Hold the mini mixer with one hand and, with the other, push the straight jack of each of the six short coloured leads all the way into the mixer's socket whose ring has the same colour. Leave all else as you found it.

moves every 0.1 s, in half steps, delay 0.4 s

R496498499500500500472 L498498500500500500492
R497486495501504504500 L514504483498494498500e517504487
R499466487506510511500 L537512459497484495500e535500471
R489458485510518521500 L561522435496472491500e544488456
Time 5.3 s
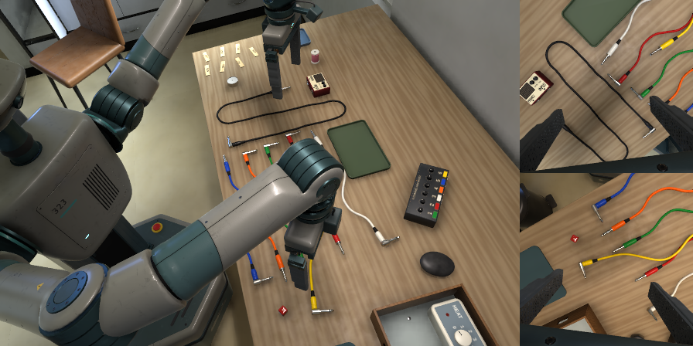C554 R505668321500600500539500592128e430615282 L498662441500600500461500408128e445617504

R472468488515524528500 L571526425495462487500e550490449
R447486497518526530500 L574526424493458484500e550494447
R428496501520528531500 L574524424494456482500
R425496505522528531500 L573524426494454482500
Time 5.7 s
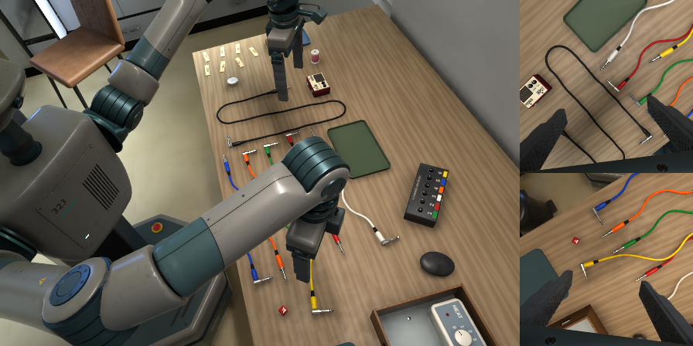C554 R505664320494600503544500590100e431614286 L504664436502600499469499405120e450616500

R438492505522530531500 L574524424496454481500e548492437
R456486507524530530500 L575526426498454481500e552498431
R469482510527530528500 L575526426498456481500
R478480510529528527500 L575526428498456481500
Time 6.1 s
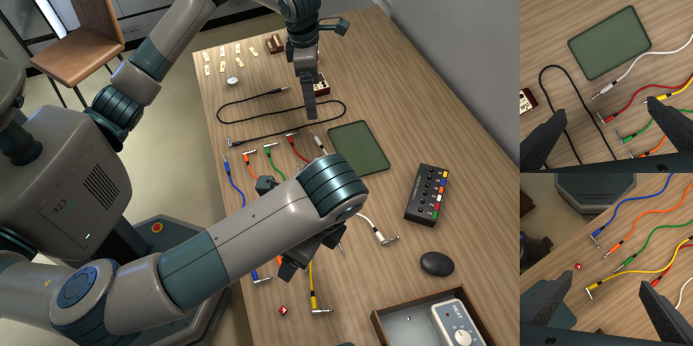C554 R495663320477596517558499581100e431617282 L518669423511599498495498400120e458614491

R482474508529528527500 L575524426500456482500
R488472508529528525500 L575524428502456482500
R492472509530528523500 L575524428502456482500e544484389
R496470509532528521500 L574524430504456480500
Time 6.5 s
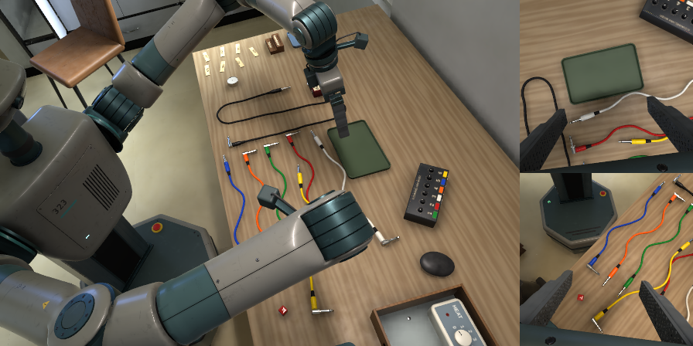C554 R488659322465585539573499568100e431622277 L533674409523597502525496403120e466613478

R498468508532530521500 L574522430504456480500
R503466507533530519500 L572522430506454481500
R507466508535528518500 L572524430506454481500e545536364
R511464506536528514500 L572524430508456483500
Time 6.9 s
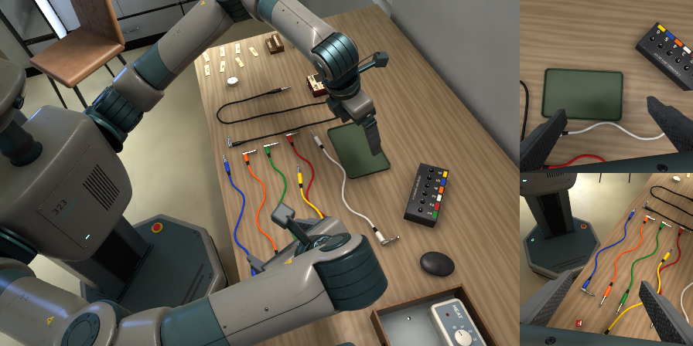C554 R488655323462573557583499556100e431627272 L545679398529595510547495412120e474610460

R516464503536528514500 L572526432510456484500
R518464500534528511500 L569526437510458484500
R521464496533526509500 L561528444511460486500
R528464496533526507500 L555534454511464488500
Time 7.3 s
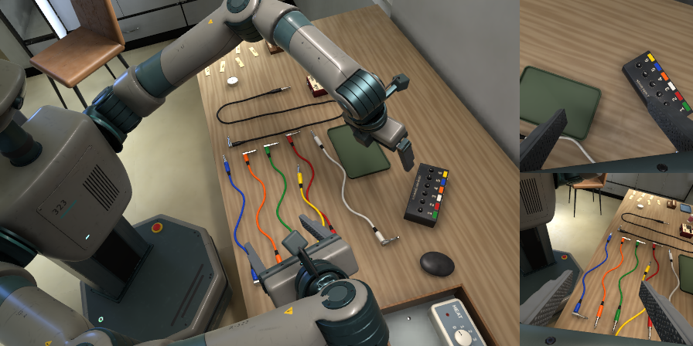C554 R489649324467555576592499540100e429633265 L558683386534591523569493428120e482614437

R547460490533526507500 L546546469509468488500
R563456483536528506500e511528506 L534554485508474490500
R570454480538528504500e510528510 L519540498506484493500
R561454482538530502500 L507520504
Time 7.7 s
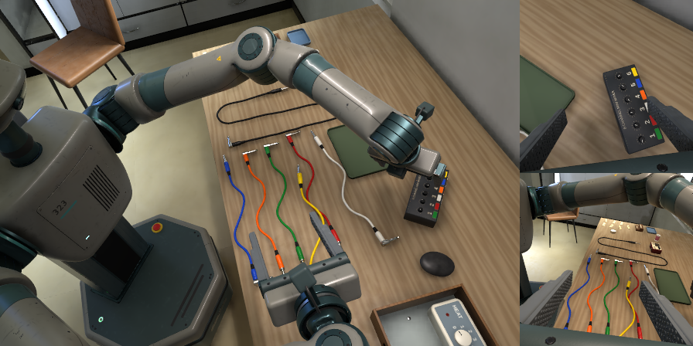C554 R494643324478537590597498524100e426639257 L570689376532587537584492446120e485625409

R543454491536528502500
R523456497533526501500 L495498503500500498500
R510468500523518499500 L496496501
hold
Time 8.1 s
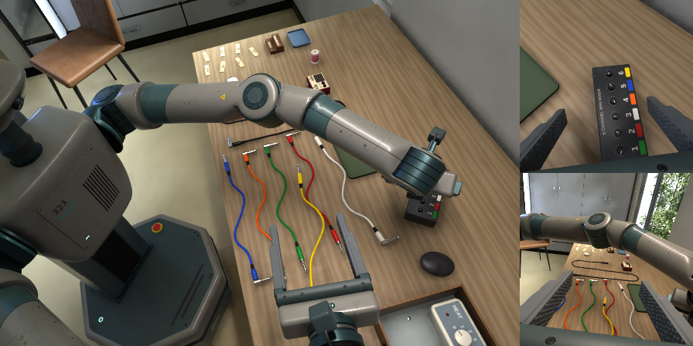C554 R505636321493515599600498507100e426643257 L574697374530585544589490456120e485636395

hold
hold
hold
hold
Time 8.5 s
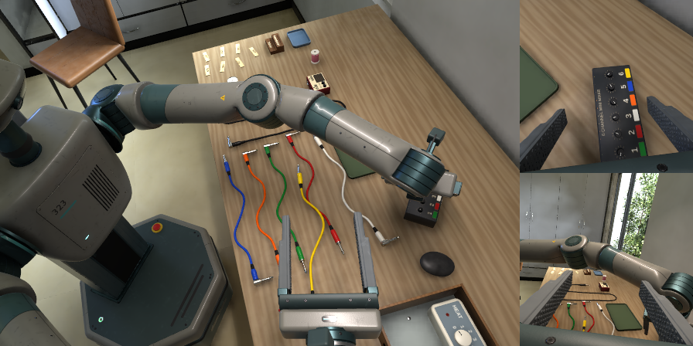C554 R509630320505500600600498495100e422649250 L574697373531584544589490456120e485636396

hold
R495498503 L493496503
R493498503 L493496505
R493496503 L493496505
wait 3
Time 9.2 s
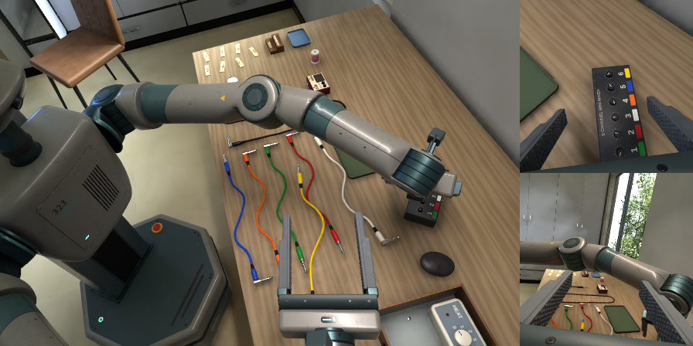C554 R509630320505500600600498495100e422649250 L574697373531584544589490456120e485635396

L499512504
L503526507
L504534511
L504532511
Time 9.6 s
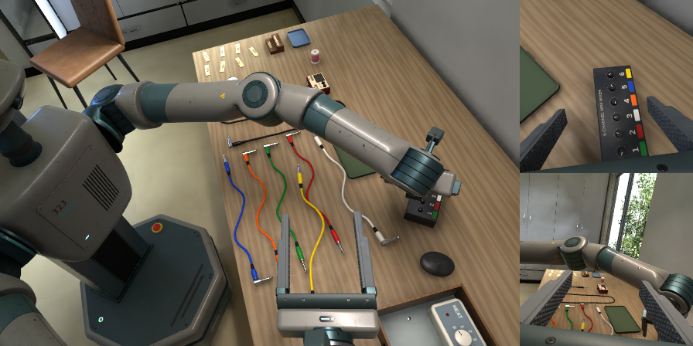C554 R508630320505500600600498495100e422649249 L574697374531584544589490456120e485635397

L502528511
L498524510500500500497
L490512510501500504497
L477500511504500509487
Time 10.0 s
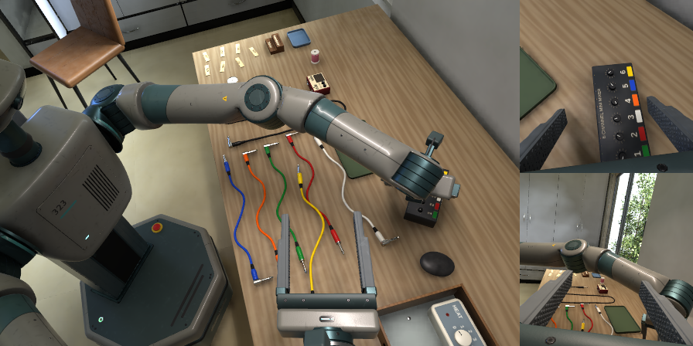C554 R509630320505500600600498495100e422649249 L575702375531584544589490457120e486638397

L468492516505500513500
L464490517507500514485
L468492516
L475494513503500507500
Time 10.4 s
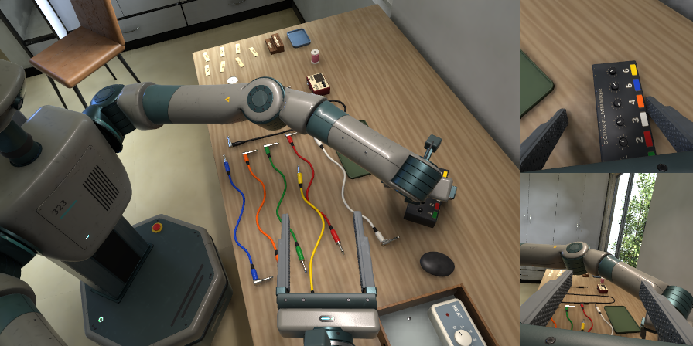C554 R508630320505500600600498495100e422649249 L574705376529585545590492456105e486639398

hold
hold
hold
L496498501500500500460
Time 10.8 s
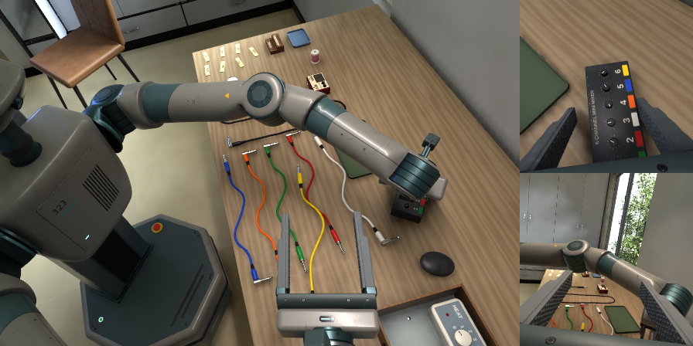C554 R508630320505500600600498495100e422649249 L569704379524585547590499456090e487637401

L496498501500500500460
L496498501500500500460
L498498502500500500490
L498498502500500500490
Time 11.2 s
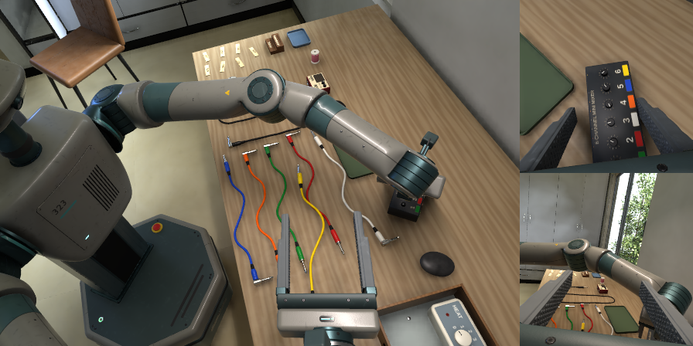C554 R508630320505500600600498495100e422649249 L569704379523585547590500456079e487637401

L498498502500500500490
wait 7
L498500500
hold
hold
hold
R498500502 L498472502500506500500
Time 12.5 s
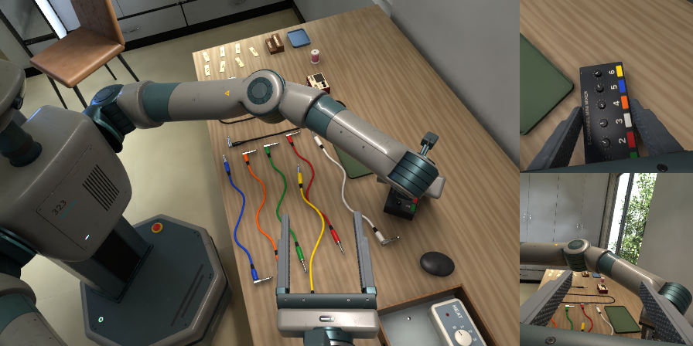C554 R508630320505500600600498495100e422649249 L569704379523585547590500456070e487637401

L500444500500514500500
R498500502 L500414500500526498500
L500400500500538500500
L500398498500544500500
L503398497500546500500
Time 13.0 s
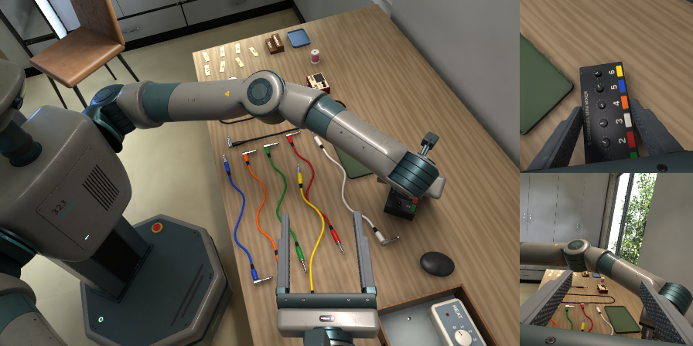C554 R509631320505500600600498495100e422649249 L569701379524585547588500453070e486635402

L503400497500546500500e484442548
L501400496500546500500
L501398496500546500500
L499400494500548500500
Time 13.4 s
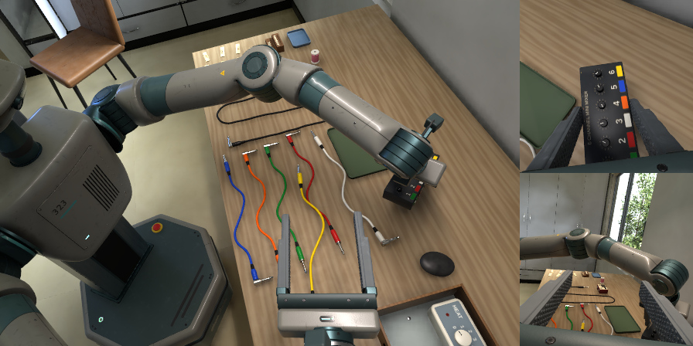C554 R509630320505500600600498495100e422649249 L570686379534585540576500435070e485623413

L501400494500548500500
L499400494500548500500e483464533
L501400494500546500500e482466525
L499400494500546498500e483468523
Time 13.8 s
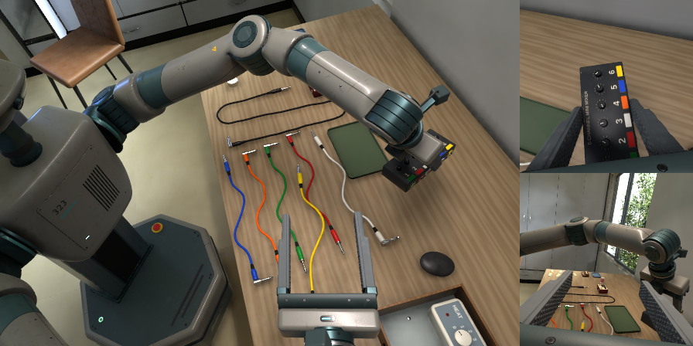C554 R509630320505500600600498495100e422649250 L570669378544585529555500416070e482613422

L499400494500546498500e486476519
L497400493498546500500e487478514
L497398493500546500500e487482503
L495400493500546500500e489482496
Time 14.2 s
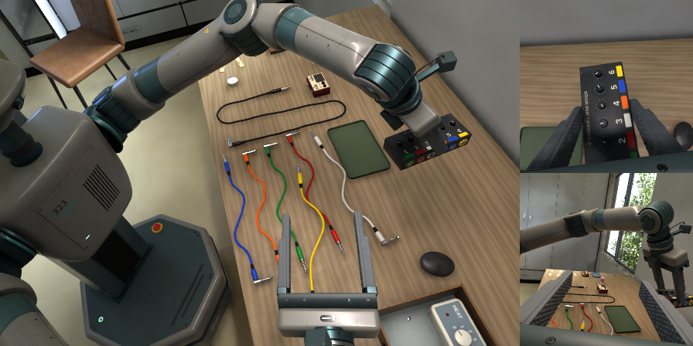C554 R509630320505500600600498495100e422649250 L571652377550585515528500404070e478607429

L489402485500548498500e488482487
L480406477500548498500e488480481
L463422461500546498500e487482485
L446440448500546498500e491486492
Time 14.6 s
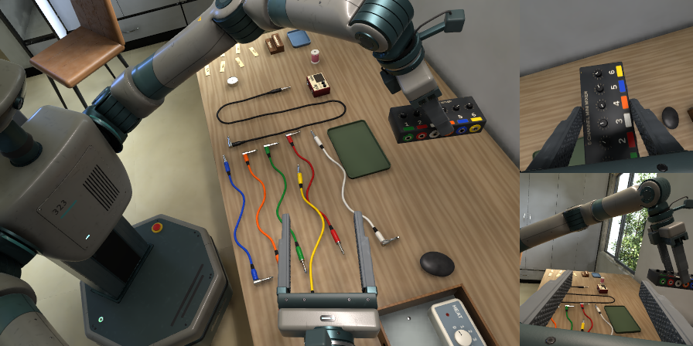C554 R509630320505500600600498495100e422649250 L571635375552585500500500400070e476602431

L434464435500546498500e495494505
L427480431500548500500e498500510
L423492428500548500500e502504509
L423496428500548502500e503510505
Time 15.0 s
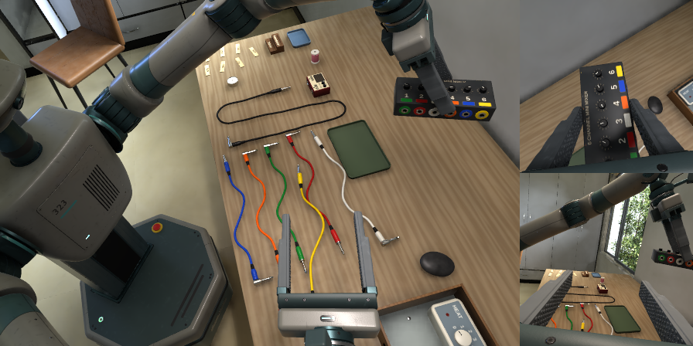C554 R509630320505500600600498495100e422649250 L568620371550585485471500404070e473598431

L421498428500548502500e505508497
L421498428500548500500
L421498428498546500500
L421496428498546500500
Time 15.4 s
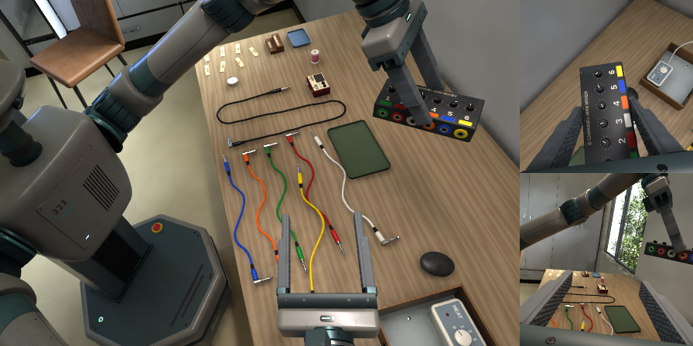C554 R509630320505500600600498495100e422649250 L554617357543585470442500419070e473598434

L421496430500548502500
L421496430500548500500e507508467
L421496430500548500500e506506464
L420496432500546500500e504506462
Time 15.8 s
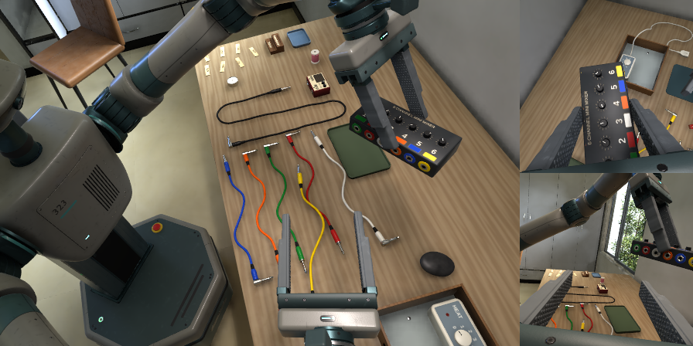C554 R509630320505500600600498495100e422649250 L542617346534585460423500436070e474599433

L420496432500548500500e506510454
L420498434500546500500e507512450
L422498434498546500500e507512446
L426498437498544500500e503510446
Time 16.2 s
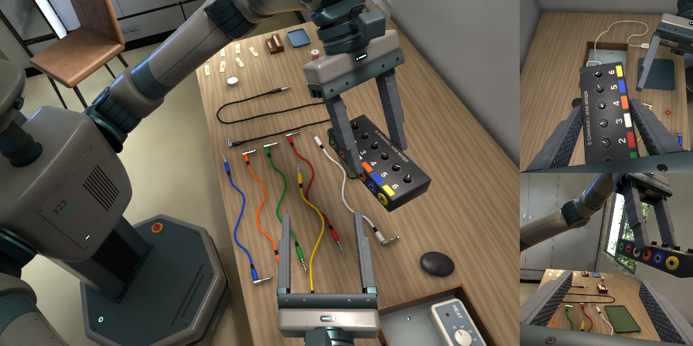C554 R509630320505500600600498495100e422649250 L529617333521585452408500461070e475600428

L441504453500538500500
L458512468500528500500
L479526485500516500500
L491532496
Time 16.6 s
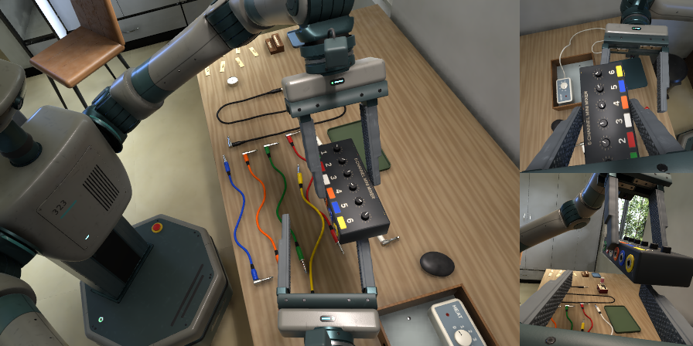C554 R509630320505500600600498495100e422649250 L516617321506585447401500488070e475602421

L495526503
L497512503
hold
hold
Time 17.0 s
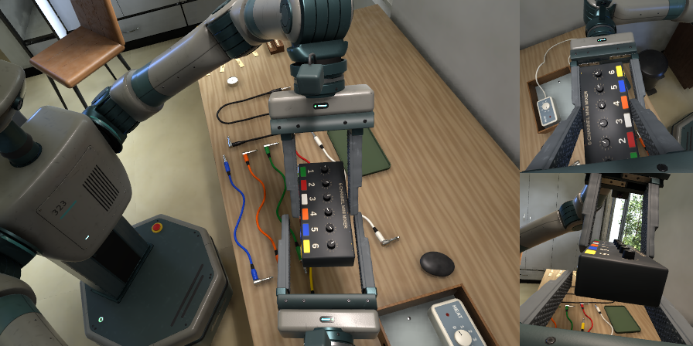C554 R509630320505500600600498495100e422649250 L509621315498585447400500505070e477604418

R499496506
R500496510502500500460
R499496512502500500460
R498498508500500500460
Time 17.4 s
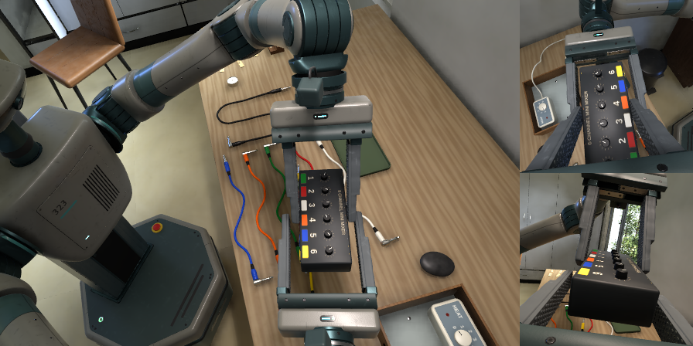C554 R509630320505500600600498495100e422649250 L509623315498585447400500505070e478606419

hold
hold
R496498499500500500460
R496498501500500500490
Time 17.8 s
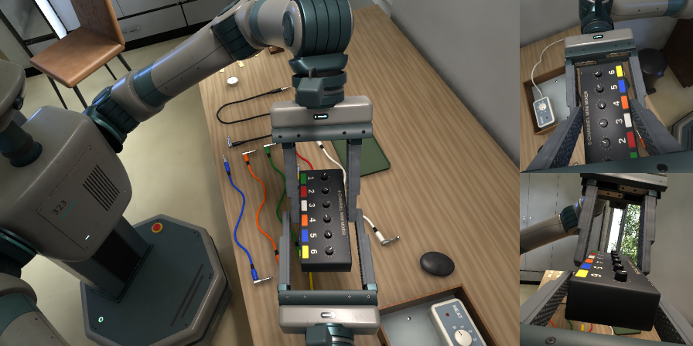C554 R509630322505499600600498495100e422650250 L509623315498585447400500505070e478606419

R496498501500500500490
R496498501500500500490
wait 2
L498496502498500500522
hold
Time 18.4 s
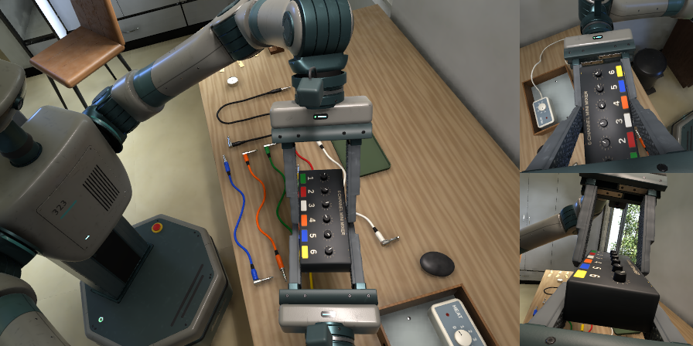C554 R509630322505500600600498495070e422650250 L509623315497585447400500505070e478606419

hold
L498500502
L495488513
L492466535
L484450566502498498500
L474450593506494499500e485472562
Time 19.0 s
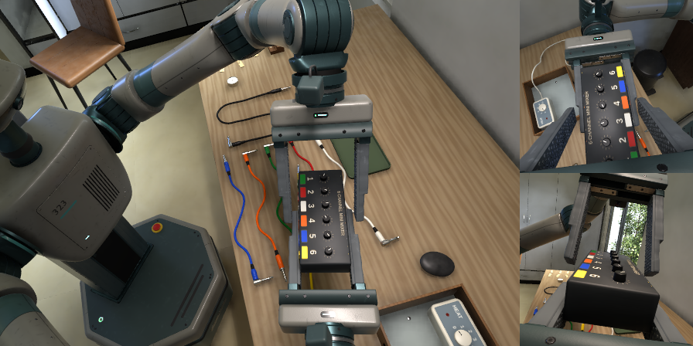C554 R509630322505500600600498495070e422650250 L509623315497585447400500505092e478606419

L463476607508492500460e488482585
R498496502 L456508611510490500460e492498603
L452542608510492500460e499518608
L450562602510492502460e500528606
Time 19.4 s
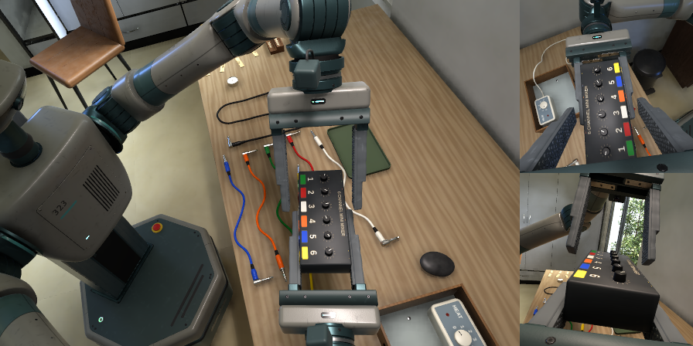C554 R509630322505500600600498495070e422650250 L508618322498585447400500504092e476603426

L447576593510492502469
L447584585510490502500
L450596571512490503500
L453606555512492503500e499540561
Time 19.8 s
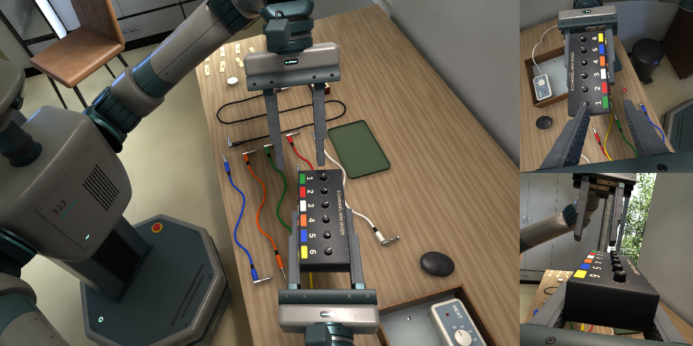C554 R509630322505500600600498495070e422649250 L500620341502588452400501498052e475604446

L460616532512492503500e504538540
L468618507510492502500e511536517
R496496499 L475620484510492502500e521534490
L480620467510492502500e527530469
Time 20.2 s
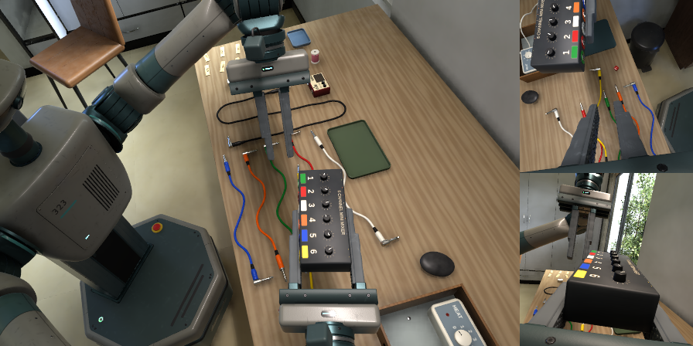C554 R509630322505500600600498495070e422650250 L491638357504591458400500491021e474611461

L484618458510490502500e530528455
L485618454510490502500e531530449
L487616454510490502500e531530441
L488616452508492502500e530532435
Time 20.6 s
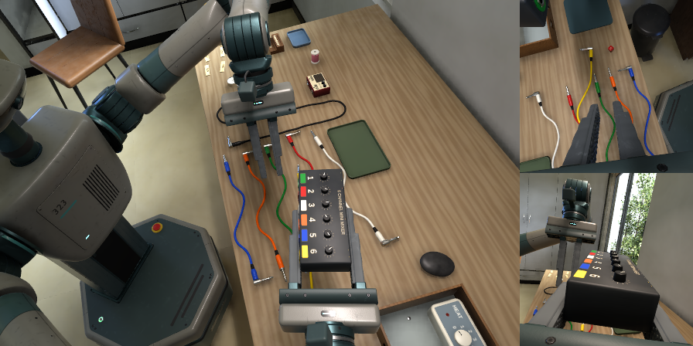C554 R509630322505500600600498495070e422649250 L487656357505593463401500487021e476616463

L490612451508492502500
L492606449508492500500
L499594449508492500500
L503578447506494501500
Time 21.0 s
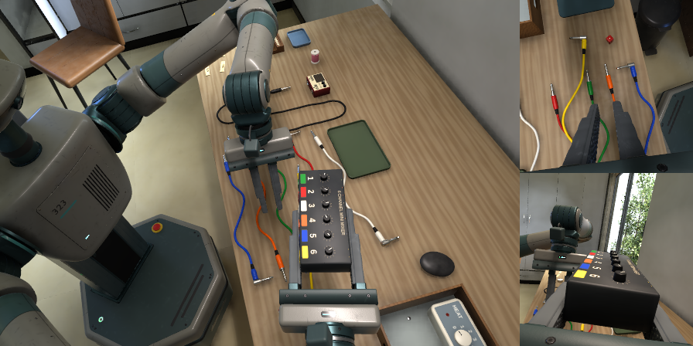C554 R509630322505500600600498495070e422649250 L485678348506595469402500481021e481621453

L505554458
L503528474500498500500
hold
hold
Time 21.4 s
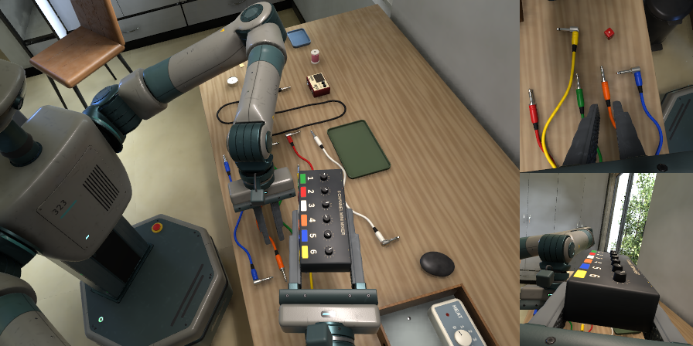C554 R509630322505500600600498495070e422649250 L484696339506596474403500476021e486627440

hold
hold
L497510503500498500500
L497522505
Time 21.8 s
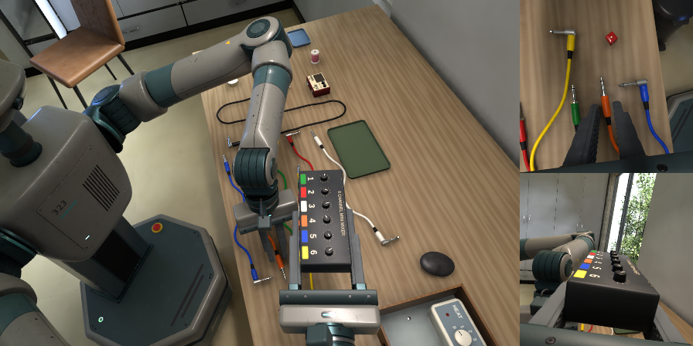C554 R509630322505500600600498495070e422649250 L485702335506597475403500475021e487629436

L498530508
L499530506500498500500e504514501
L500526502
L498520500
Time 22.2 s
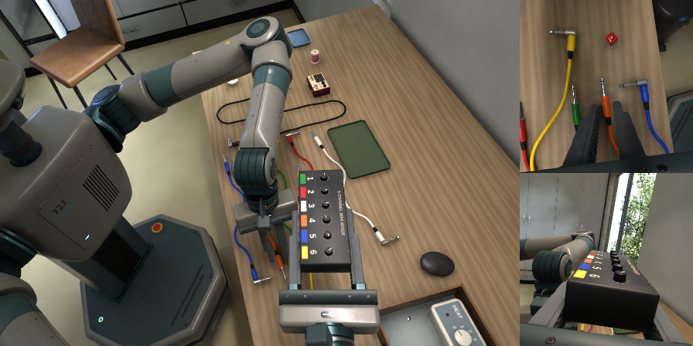C554 R509630322505500600600498495070e422649250 L485703335506597475403500474021e487630436

L498512500
hold
hold
L498500502500500500479
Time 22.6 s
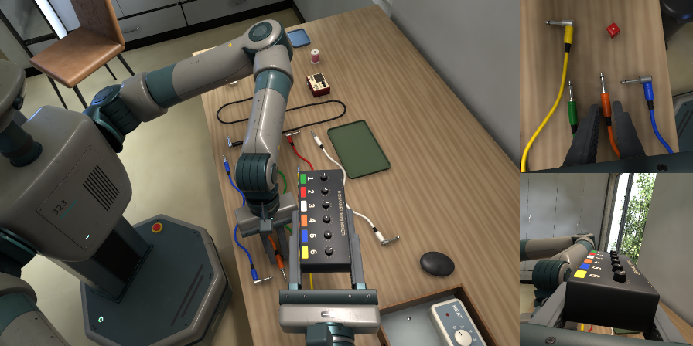C554 R509630322505500600600498495070e422649250 L485708336507597475404500473021e488632436

hold
hold
hold
hold
